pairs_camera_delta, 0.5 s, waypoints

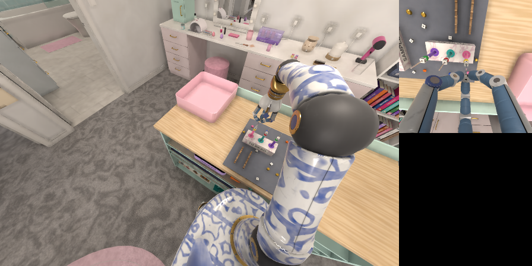R 305 -69 657, 2 55 84, -50 -72 48, 10, tips 0 -12 146, 12 8 146, -12 7 146. Base. Camera 715, 0 -56 -83

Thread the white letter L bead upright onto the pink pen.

position x=-1 y=+9 z=+13 rotation rx=+0.2 ry=-1.1 rz=-1.6 grip=-10 thumb thumb_x=+0 thumb_y=+4 thumb_z=-2 index index_x=-6 index_y=-4 index_z=-3 middle middle_x=+7 middle_y=-2 middle_z=-3 | base forward=+0 left=+0 turn_left=+0.0
